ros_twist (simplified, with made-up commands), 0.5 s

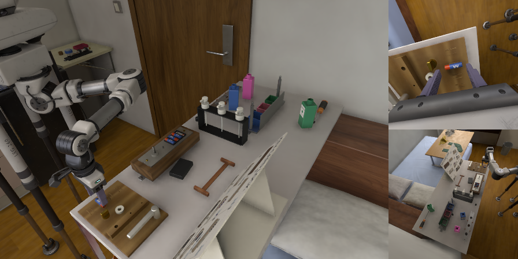R 609 -218 41, 0 0 -100, -96 28 0, 60. Base. Camera 1146 -582 679, -34 73 -59, 93 37 -7

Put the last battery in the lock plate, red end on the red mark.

twist: {linear: {x: 0.000, y: -0.001, z: -0.022}, angular: {x: 0.00, y: 0.00, z: 0.00}}
gripper: {position: 0.060}
cmd_vel: {linear: {x: 0.000, y: 0.000}, angular: {z: 0.000}}
